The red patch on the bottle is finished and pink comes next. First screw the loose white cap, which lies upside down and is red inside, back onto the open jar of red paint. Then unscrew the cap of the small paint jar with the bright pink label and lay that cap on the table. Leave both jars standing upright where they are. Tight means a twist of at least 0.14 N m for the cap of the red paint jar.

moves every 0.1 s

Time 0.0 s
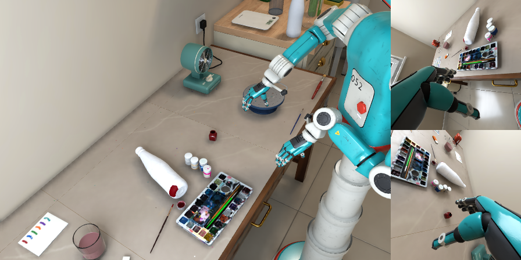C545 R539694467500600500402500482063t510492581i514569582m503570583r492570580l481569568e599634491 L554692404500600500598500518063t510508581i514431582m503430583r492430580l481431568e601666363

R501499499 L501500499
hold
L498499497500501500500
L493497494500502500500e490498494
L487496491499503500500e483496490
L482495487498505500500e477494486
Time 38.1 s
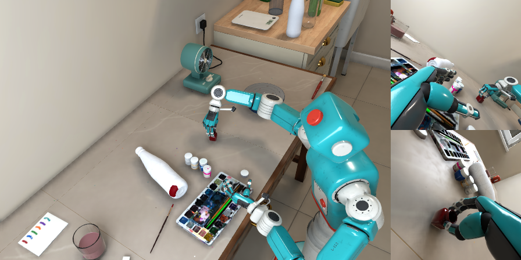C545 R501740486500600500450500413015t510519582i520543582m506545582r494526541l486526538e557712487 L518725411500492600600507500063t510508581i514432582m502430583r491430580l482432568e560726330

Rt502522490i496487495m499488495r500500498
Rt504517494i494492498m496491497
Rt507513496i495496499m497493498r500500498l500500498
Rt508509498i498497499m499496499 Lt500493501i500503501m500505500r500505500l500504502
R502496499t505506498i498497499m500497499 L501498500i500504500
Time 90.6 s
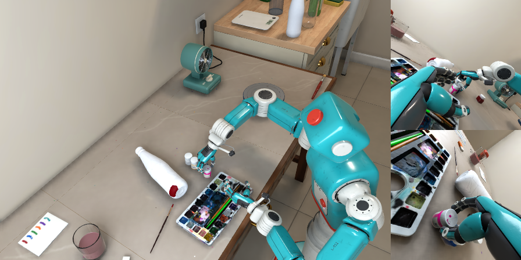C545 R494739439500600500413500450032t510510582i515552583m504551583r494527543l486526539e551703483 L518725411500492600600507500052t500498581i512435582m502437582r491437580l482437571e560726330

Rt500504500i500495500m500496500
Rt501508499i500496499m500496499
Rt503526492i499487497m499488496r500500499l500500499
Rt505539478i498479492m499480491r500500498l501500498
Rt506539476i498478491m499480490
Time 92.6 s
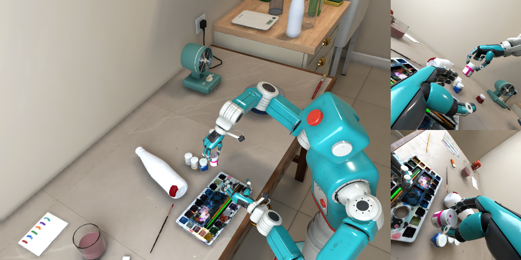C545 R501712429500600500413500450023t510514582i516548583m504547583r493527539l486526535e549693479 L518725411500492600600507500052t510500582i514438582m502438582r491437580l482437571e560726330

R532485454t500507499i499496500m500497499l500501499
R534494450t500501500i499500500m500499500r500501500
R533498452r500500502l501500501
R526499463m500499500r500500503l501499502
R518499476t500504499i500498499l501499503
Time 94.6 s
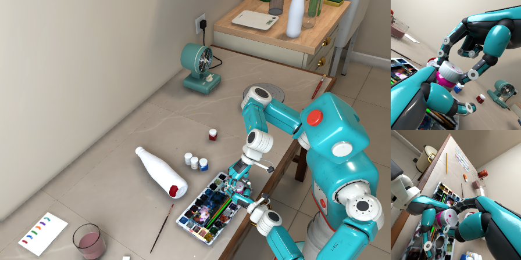C545 R518718402500600500413500450024t510514582i516548583m504547582r494528538l486527535e540686465 L518725411500492600600507500052t510500582i514438582m502438582r491437580l482437571e560726330

Rt500510498i499495499m500495499r500501499
Rt501508498i499497499m500497499
Rt501506499i499498500
Rt502505499m500498499r500499501l500499501 Lt500495500i500503500m500503500
Rt502509498i499497499m500497499r500499502 Lt500485500i500514500m500513500
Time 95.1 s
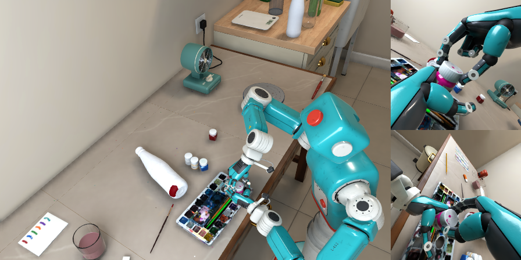C545 R518718402500600500413500450025t510512582i515548583m504547582r494528538l486527535e540686465 L518725411500492600600507500048t510498582i514440582m502439582r491437580l482437571e560726330

Rt502514497i499494499m500495499r500499501 Lt500476501i501515502m500515502
Rt501516496i499493498m500494498 Lt503465494i501521497m500520495
Rt502521494i499490498m500491497r500501499l500501499 Lt505464486i500521494m501520492
Lt507467477i499521491m501519489
Rt502519495r500501499 Lt508471464i497518489m501516487
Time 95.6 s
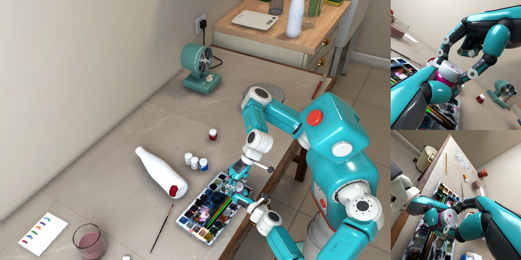C545 R517718402500600500413500450024t510514582i516548583m504547582r494528538l485527534e540686465 L518725411500492600600507500000t512463576i512460581m503468575r491437580l482437571e560726330

Rt501516496i499492498m500493498r499500499 Lt509474460m500514486
Rt501512498i499494499m500495499 Lt509476458m500512484
Rt501509498i499495499m500496499 Lt507481459m501509484
Rt500506499i499496499m500496499 Lt505482464m501507483
R502500500t500504499i499496499m500497499r500500501l501500501
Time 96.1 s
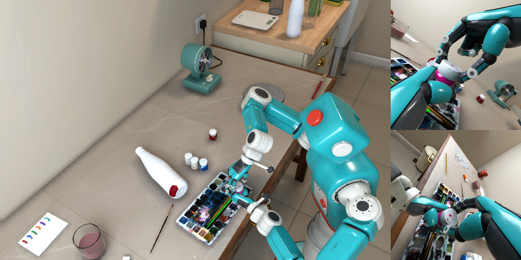C545 R517718402500600500413500450025t510514582i516549583m504548583r493528537l485527534e540686465 L518725411500492600600507500000t516457566i517460579m504480557r491437580l482437571e560726330

Ri499497499r500499502l501499501
Rt500503500i498498500m498498500l501499502 Lt498493502m499499491
Rt499511500i499489500m498489500 Lt496489503m499500490
Ri499489500 Lt494488502i494517490m499500491
Rt499512499m500490499 Lt492488501
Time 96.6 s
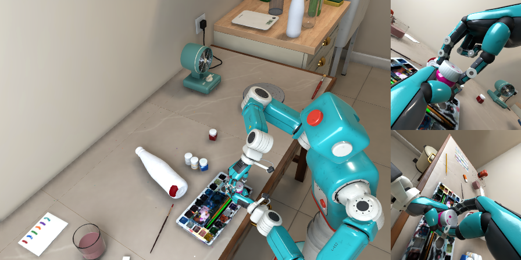C545 R518718402500600500413500450024t508513583i515547584m502546585r493527540l486526536e540686465 L518725411500492600600507501000t510464578i516466577m503478555r491437580l482437571e560726330

Ri499492499m501492498 Lt496483493i495514491
Rt500514498i499493499m501493498 Lt501475486i497508496
Lt507470485i497508496
Lt508470485i498507497
Lt507473486i498508496
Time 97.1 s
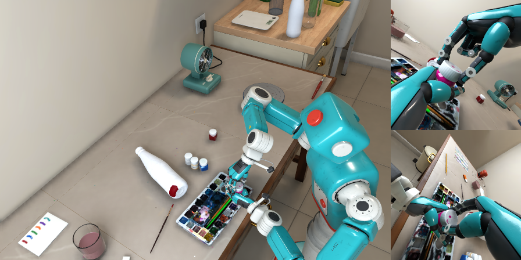C545 R518718402500600500413500450024t508514584i515548585m502547585r493527540l486526536e540686465 L518725411500491600600507501000t509471582i514466576m503478555r491437580l482437571e560726330

hold
Li499509496
Lt504474487
hold
R502500500500499500500
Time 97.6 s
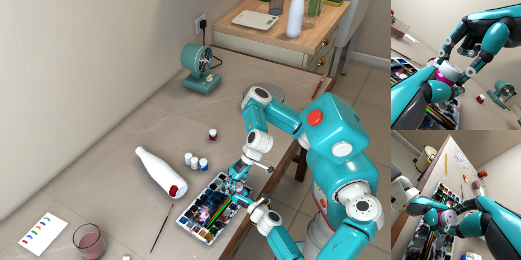C545 R518718402500600500413500450024t508514584i515548585m502547585r493527540l486526536e540686465 L518725411500491600600507501000t509471582i514466576m503478555r491437580l482437571e560726330

R502500499501488499500e501501502
R502501499502474498500
R503501499503466498500
R503501498503465499500
R503501498502475499500
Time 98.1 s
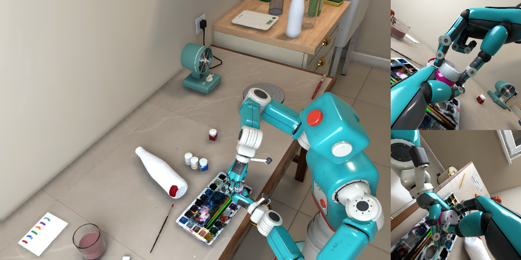C545 R518718401501600504446504416023t512514584i514547585m501547585r493527540l486526536e540689467 L518725411499491600600507501000t509471582i514466576m503478555r491437580l482437571e560726330

hold
hold
R502500500500499500500
hold
hold
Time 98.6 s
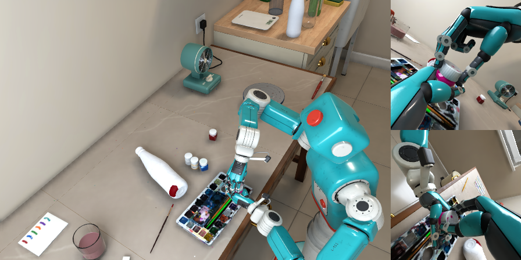C545 R518718402501600505450505413023t513514584i514547585m501547585r493527540l486526536e540690467 L518725411499491600600507501000t509471582i514466576m503478555r491437580l482437571e560726330

R503501500500485499500
R503500500500473498500
R502500500500479499500
Rt495512498
R502500500500498500500t492512497i499494499
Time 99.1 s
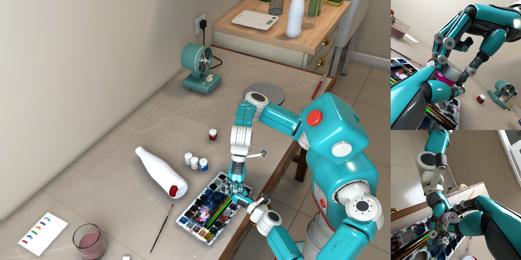C545 R518718402501600505474505404021t515515584i514545584m501547585r493527540l486526536e539693466 L518725411500492600600507501000t509471582i514466576m503478555r491437580l482437571e560726330

Rt489512497i499493499
Rt486512496
R501500500500498500500t484513495i500493499
R500500500500487499500t484514495
R500500500500478499500
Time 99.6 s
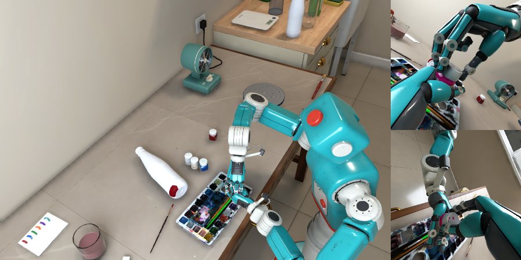C545 R518718402502600505481505402022t510514584i514545585m501547585r493527540l486526536e538693466 L518725411500492600600507501000t509471582i514466576m503478555r491437580l482437571e560726330

R500500501500482500500
hold
R501500500500498500500
hold
Rt499508498i500496499m501494498
